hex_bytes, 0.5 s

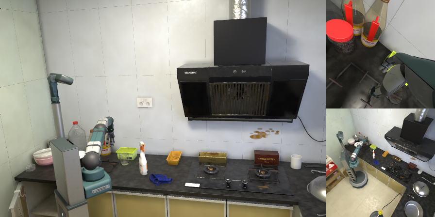R -522 870 2315, -18 91 -38, 23 41 88, 61, tips 15 9 125, 21 85 125, 4 85 125. Base. Camera 1041, -1 23 97, 100 5 0

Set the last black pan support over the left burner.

8BA94FBA38077EC7AA570800800800800800800800800800800800800
